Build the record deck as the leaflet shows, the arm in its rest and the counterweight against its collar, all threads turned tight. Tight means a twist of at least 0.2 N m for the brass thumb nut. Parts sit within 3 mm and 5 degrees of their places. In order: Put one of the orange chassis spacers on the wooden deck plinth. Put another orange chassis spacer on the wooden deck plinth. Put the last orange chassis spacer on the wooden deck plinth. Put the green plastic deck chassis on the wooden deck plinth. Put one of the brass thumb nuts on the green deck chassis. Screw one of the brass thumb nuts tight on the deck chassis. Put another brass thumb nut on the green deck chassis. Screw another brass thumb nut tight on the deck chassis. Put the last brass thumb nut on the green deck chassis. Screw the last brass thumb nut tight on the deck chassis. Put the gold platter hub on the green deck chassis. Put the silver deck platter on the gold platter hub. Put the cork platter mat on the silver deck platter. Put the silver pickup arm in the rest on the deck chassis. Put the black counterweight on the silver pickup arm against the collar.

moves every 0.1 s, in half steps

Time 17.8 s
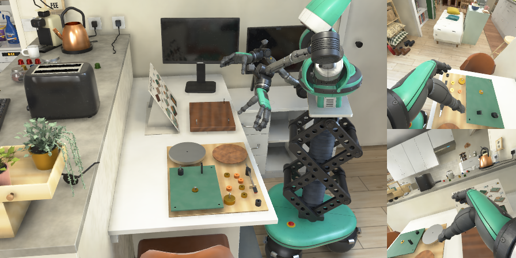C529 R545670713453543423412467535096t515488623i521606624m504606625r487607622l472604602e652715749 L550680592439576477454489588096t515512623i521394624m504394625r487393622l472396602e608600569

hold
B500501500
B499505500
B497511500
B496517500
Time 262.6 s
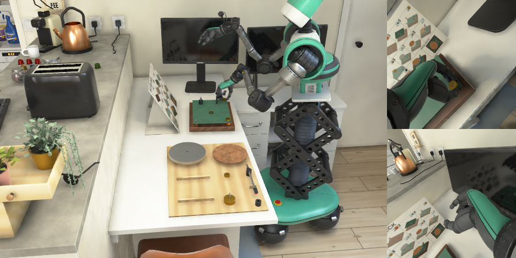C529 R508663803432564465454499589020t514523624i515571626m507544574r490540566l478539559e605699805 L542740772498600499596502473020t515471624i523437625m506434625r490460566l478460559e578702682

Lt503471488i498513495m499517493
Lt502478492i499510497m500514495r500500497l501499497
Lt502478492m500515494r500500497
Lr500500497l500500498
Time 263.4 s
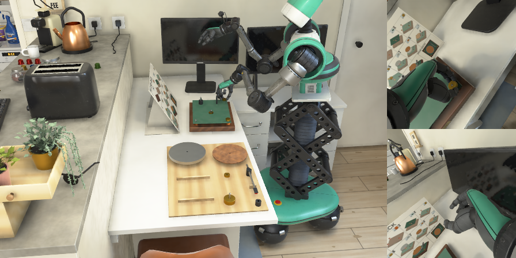C529 R508663803432564465454499589020t514523624i515571626m507544574r490540566l478539559e605699805 L542740772498600499590501456017t517469624i524439624m506435625r490460559l479459553e577702679

L497500492502588499500t500483494l500499498
L499500494501592497500t498480493i498508498m500513495l500499498
L499500494500592500500t498478492i498509497m500514495r499499499
L497500495500592500500i498510496m500514494
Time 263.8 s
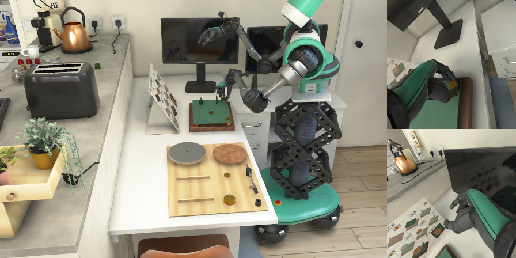C529 R508663803432564465454499589020t514523624i515571626m507544574r490540566l478539559e605699805 L542740772498600500543501410017t518469623i523439625m506435625r490459557l478458551e569696667

L497500495500592500500t497478492r499498499
L495500496502588499500t497479492i499509497
L495500496502568499500
L494500499502548499500
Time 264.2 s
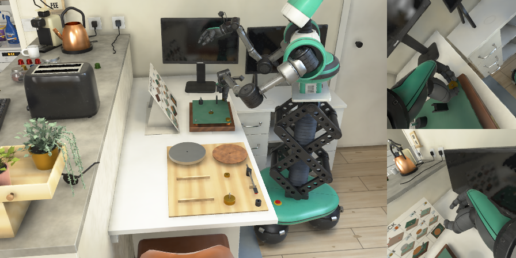C529 R508663803432564465454499589020t514523624i515571626m507544574r490540566l478539559e605699805 L542740771498600502489501401017t518469624i524439624m506435625r490457556l478458551e563689667

L494500499500536500500
L496500498500534500500t496480493i498508498m499513495
L494500499500534500500
L496500500499534498500t495480493
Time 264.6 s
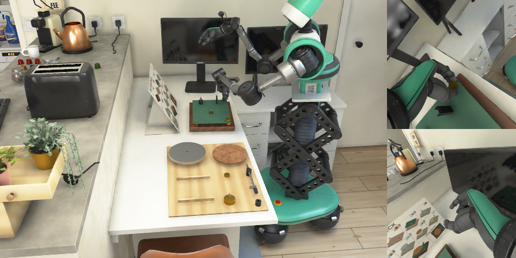C529 R508663803432564465454499589020t514523624i515571626m507544574r490540566l478539559e605699805 L542740771499600502464502407017t518469624i524439625m506435625r490457556l478458551e562687671

L496500500500534500500t495481493i498507497
L496500500500534500500m500512495
L496500500500534500500t495482494
L496500500500534500500
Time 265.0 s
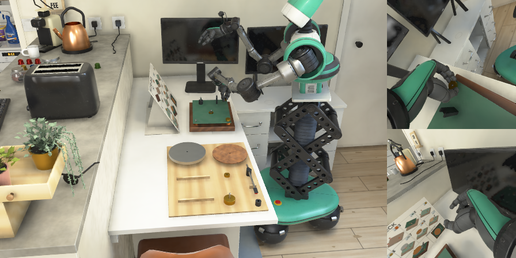C529 R508663803432564465454499589020t514523624i515571626m507544574r490540566l478539559e605699805 L542740771500600502442502418017t517469624i523439624m505435625r490457556l478458551e562685678

L494500501498534501500t496480492i499508497m500514494
L494500501498532501500
L497500502500520500500t496478492
L497500502500508500500
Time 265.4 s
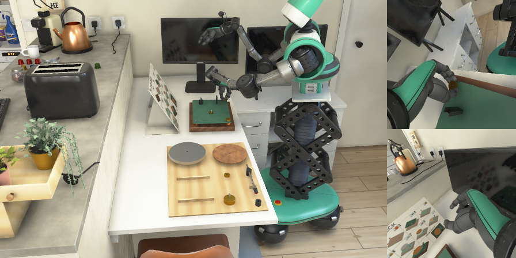C529 R508663803432564465454499589020t514523624i515571626m507544574r490540566l478539559e605699805 L541740771501600502429502430017t516469623i524439624m506435625r490457556l478458551e562683684

Lt496477491i498509497m500515493
hold
Lt497483494i499506498m500511495
Lt499494499i500502500m500504499
Lt500501500i500499500m499500500
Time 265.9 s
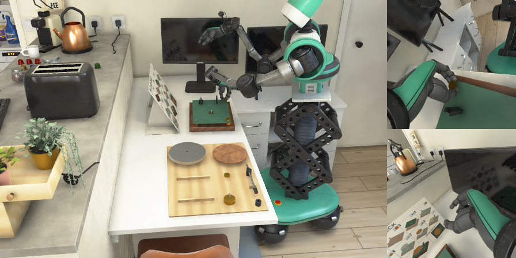C529 R508663803432564465454499589020t514523624i515571626m507544574r490540566l478539559e605699805 L541740771501600502428502430018t517470624i524438625m506435625r490457556l478458551e562683684

Lt500501500i500499500m500499500
Lt499502500i500498500m500498500
Lt499502500i500498500m500498500
Lt499506500i500494500m500495500r500501501l500501501
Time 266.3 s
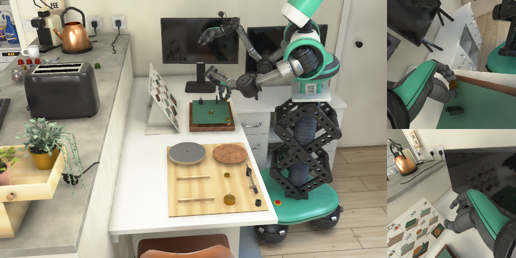C529 R508663803432564465454499589020t514523624i515571626m507544574r490540566l478539559e605699805 L541740771500600502428502430024t516472624i524435625m506432626r490457556l478458551e562683685

Lt499507500i499492500m500495500r500501502l500500503
Lt499505500i499492500r500502506l500501504
Li500496501r500501504l501503504
L500500500500494500500r501502504l501502505
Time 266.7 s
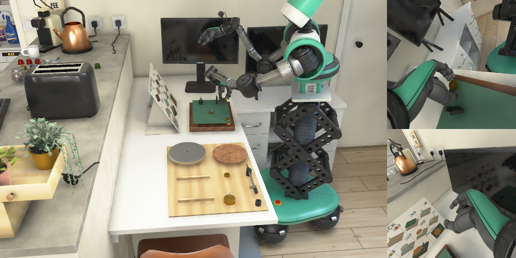C529 R508663803432564465454499589020t514523624i515571626m507544574r490540566l478539559e605699805 L541740771500600502429501430036t515478624i524427625m506428626r490459561l478460556e562683685

L500500500500462500500r501502503e496510455
L500500500501426502500i500501500r500501503l501500503
L501500497501408502500
L502498499502404499500r500500502
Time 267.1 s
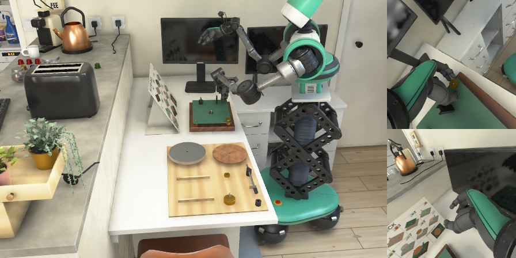C529 R508663803432564465454499589020t514523624i515571626m507544574r490540566l478539559e605699805 L541740771499600501474500404036t515478624i524428626m506427626r490461564l479461559e561686672

L503500501502404499500r500499502
L503500501501406502500
L503500501501406502500
L501498502501404502500
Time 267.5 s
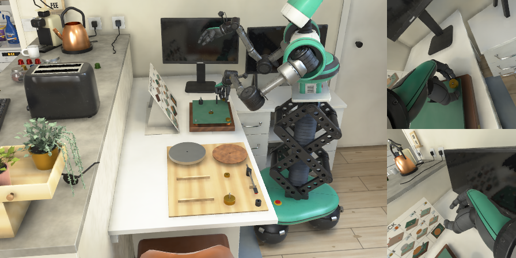C529 R508663803432564465454499589020t514523624i515571626m507544574r490540566l478539559e605699805 L541740771499600500542501409036t515478624i524428626m506428626r490460566l479461559e565691665

L499498503501404502500
L501498502501404502500
L500498500499404503500
L500498500498410501500
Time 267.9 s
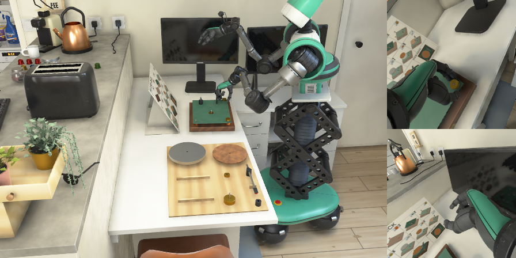C529 R508663803432565465454499589020t514523624i515571626m507544574r490540566l478539559e605699805 L541740771499600500590501457036t515478624i524428626m506428626r490460566l479461559e573699674

L500498500498442501500
hold
hold
hold
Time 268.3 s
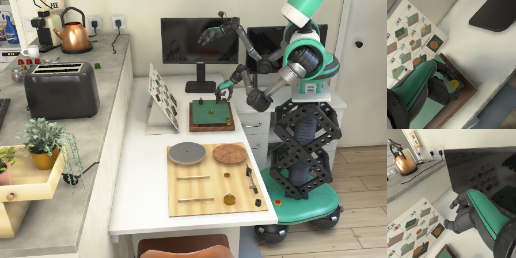C529 R508663803432564465454499589020t514523624i515571626m507544574r490540566l478539559e605699805 L541740771498600499596501473036t515478624i524428626m506428626r490460566l479461559e576701680

hold
L505500504
L506498506t500499501i500503500m500504500
L505498504t500493501i500505500m500506500
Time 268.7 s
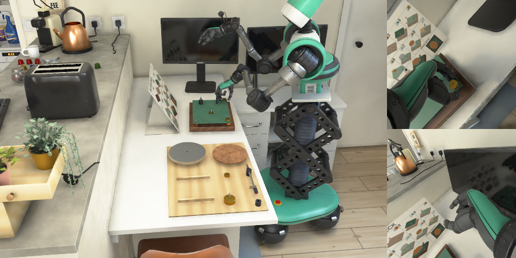C529 R508663803432564465454499589020t514523624i515571626m507544574r490540566l478539559e605699805 L542740772498600499596501473035t515478624i524428626m506428626r490460566l479461559e576701681

Lt500490501i500505500
Lt500495500i500506500m500506500
Lt500495500i500506500m500501500
Lt500494498i500502499m500503498
Lt501482494i499506497m500508496r500499498l500500498
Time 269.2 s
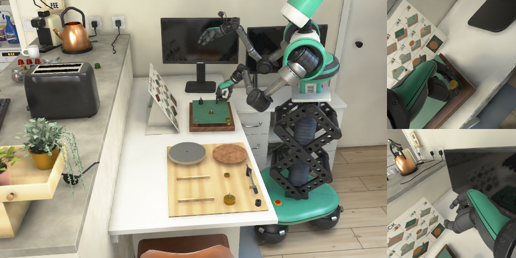C529 R508663803432564465454499589020t514523624i515571626m507544574r490540566l478539559e605699805 L542740772498600499596501473022t515471625i524435626m506433626r490460566l479461559e576701681

Lt502479493i498508497m500510496r500500497
Ll501500497
Lt502479492i498510497m500512495r500500497
Lt502478492r500500497l501499498
Lt502479492i499510497l500500498
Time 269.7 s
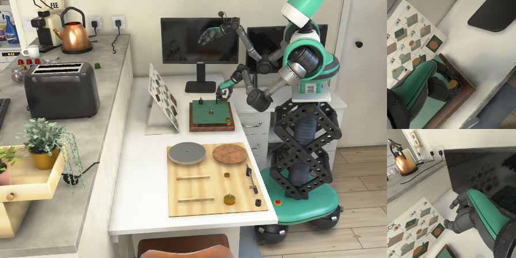C529 R508663803432564465454499589020t514523624i515571626m507544574r490540566l478539559e605699805 L542740772498600499596501473019t516468624i523435625m506434625r490460561l479460555e576701681

Lm499512496r500500497l500500498
L500498500500506500500e491492494
L499498498500538500500t501480493i499509498r500500497l500499498
L498500497500570500500
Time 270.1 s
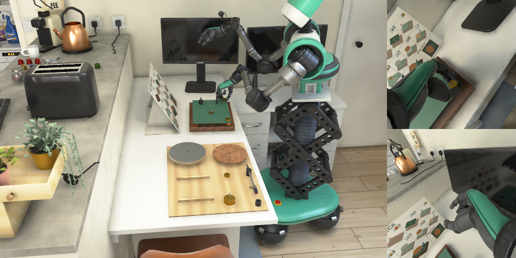C529 R508663803432564465454499589020t514523624i515571626m507544574r490540566l478539559e605699805 L542740772498600499590501456018t517468624i524436625m505434625r491460559l479460553e574700678

L498500497500568500500
L499498498500552500500t500477491i498509497r499499499l500499498
L497500499500542500500t499476491i498510497m501512495
L497500499502540499500r500499499
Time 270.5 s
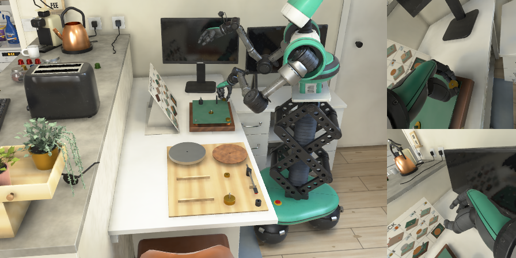C529 R508663803432564465454499589020t514523624i515571626m507544574r490540566l478539559e605699805 L542740772498600499569501428018t517468624i524437625m505435625r490459557l478459551e570697669

L497500499502540499500i498509497r500499499l500499499e481478477
L497500499500540500500t499477491m500511495
L497500499500540500500t499478492i498508498m499510496r500499499
L497500499500540500500t498479492r500498499
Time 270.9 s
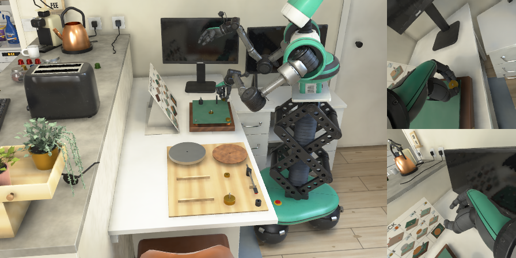C529 R508663803432564465454499589020t514523624i515571626m507544574r490540566l478539559e605699805 L542740771498600500542501409018t517469624i524436625m506435625r490458556l478458551e566693666

L497500499500540500500i499507497
L497500499500540500500i499508497
L497500499500540500500
L497500499500540500500
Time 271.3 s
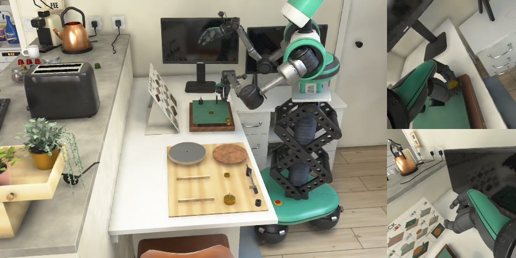C529 R508663803432564465454499589020t514523624i515571626m507544574r490540566l478539559e605699805 L542740771498600501514501401018t517468624i524437624m505435625r490457556l478458550e564689665

L497500499502540499500t498476491i498509497m501511495
L497500499502540499500
L498500501500540500500
L497500502500540500500
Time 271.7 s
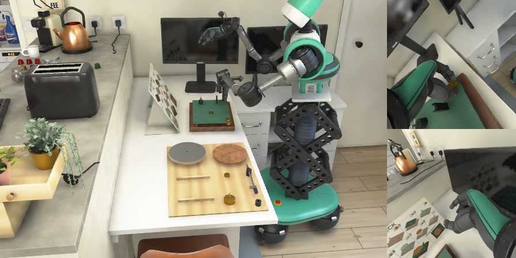C529 R508663803432564465454499589020t514523624i515571626m507544574r490540566l478539559e605699805 L542740771499600502489501401018t516468624i524436624m507434625r490457556l478458550e562686667

L497500502500540500500m499512495
L498500501500540500500
L498500501500540500500
L497500502500540500500t498475490
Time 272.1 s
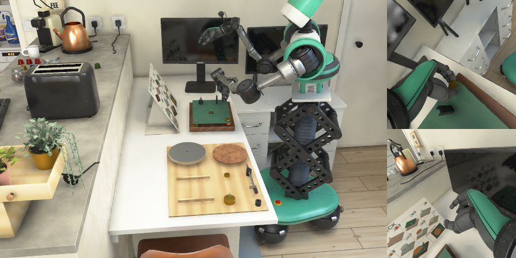C529 R508663803432564465454499589020t514523624i515571626m507544574r490540566l478539559e605699805 L541740771499600502458501409018t516468624i524436624m506434625r490457556l478458550e561685673

L498500504500540500500
L499500503500540500500
L499500503500542500500
L499500503500538500500
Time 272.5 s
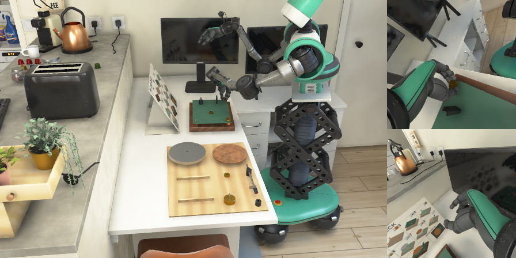C529 R508663803432565465454499589020t514523624i515571626m507544574r490540566l478539559e605699805 L541740771500600502434502425018t516468624i523436624m506434625r490457556l478458550e561683681

L499500503500524500500
hold
Lt497474490i499511497m500513495
hold
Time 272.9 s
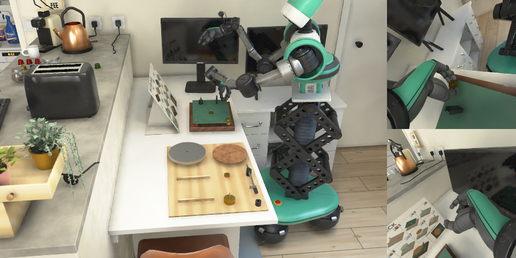C529 R508663803432564465454499589020t514523624i515571626m507544574r490540566l478539559e605699805 L541740771500600502429502430017t516468624i524436625m505434625r490457556l478458550e561682684

Lt498480493i499508498m500510497
Lt499493498i499502499m500504499
L502500503500502500500t500501500i499499500m500499500
Lt500501500i499498500
Lt499501500i500498500m500498500
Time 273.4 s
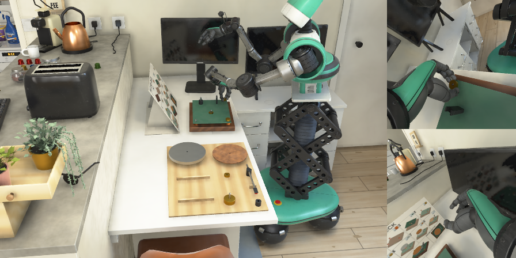C529 R508663803432564465454499589020t514523624i515571626m507544574r490540566l478539559e605699805 L541740771500600502428502430022t517471624i524434625m505433625r490457556l478458550e561682684

Lt499501500i500497500m500497500
Lt499506500i500494500m500494500r500501501l500501501
Lt498509499i500494500r500501502l501503503
L500500500t498509499i500496500m501498500r500502506l500501504
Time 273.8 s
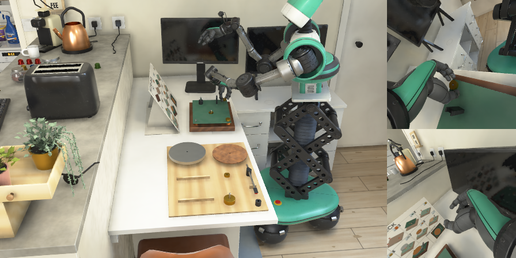C529 R508663803432564465454499589020t514523624i515571626m507544574r490540566l478539559e605699805 L541740771500600502428502430034t516477624i524429625m505428625r490458557l478460552e561682684

Lt499504500m501500500r500501504l501502504
L500500500500494500500t499500500r500503504l500501505
L500500500500460500500r500501505e497508457
L499500498500426500500t500499500l500500503
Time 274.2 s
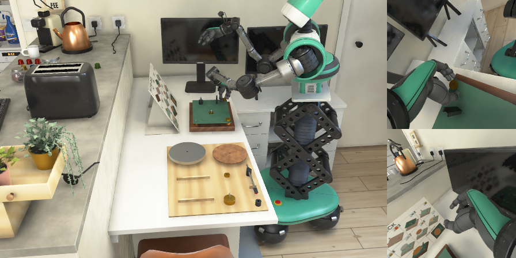C529 R508663803432564465454500589020t514523624i515571626m507544574r490540566l478539559e605699805 L541740771499600501443501418036t515479624i524428625m506428625r490460563l478461558e561683681

L501498497500408500500
L502500499500404500500r500500502l501500502
L503500501501406502500
L503500501503406501500
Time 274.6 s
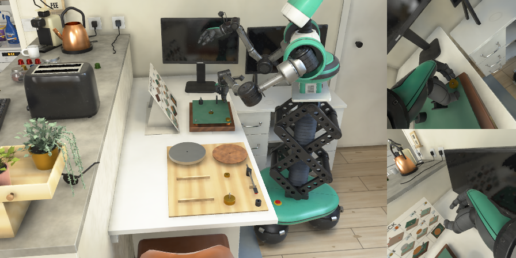C529 R508663803432564465454499589020t514523624i515571626m507544574r490540566l478539559e605699805 L541741771499600500508500400036t515479624i524428625m506428625r490460566l479461560e562686667

L501498502503406501500
L501498502501404502500
L501498502501404502500
L501498502501404502500
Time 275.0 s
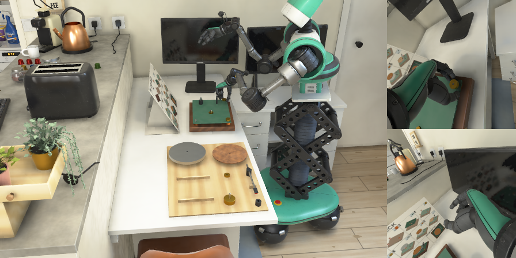C529 R508663803432564465454499589020t514523624i515571626m507544574r490540566l478539559e605699805 L541740771499600501570501429036t515479624i524428625m506428625r490460566l479461560e567694667

L498500501498404501500e530532564
L500500500498410501500
L500498500498442501500
hold
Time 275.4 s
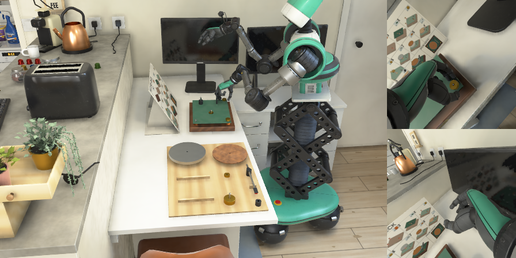C529 R508663803432564465454499589020t514523624i515571626m507544574r490540566l478539559e605699805 L541740771499600500596501473036t515479624i524428625m506428625r490460566l479461560e573699679

hold
L502500499498500501500
hold
hold
